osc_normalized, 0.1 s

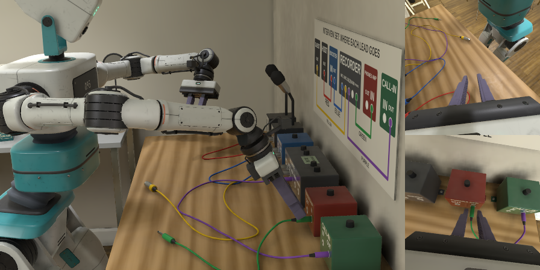R 709 -235 58, 51 6 -86, 12 -99 0, 27. L 377 317 113, -21 -58 -79, -94 34 0, 29. Base. Camera 652 -1472 598, -12 95 -27, 99 12 -4

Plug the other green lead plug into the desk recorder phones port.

[-0.095, -0.025, 0.077, -0.001, -0.004, 0.123, 0.58, 0.000, 0.000, 0.000, 0.000, 0.000, 0.000, 0.55, 0.000, 0.000, 0.000]
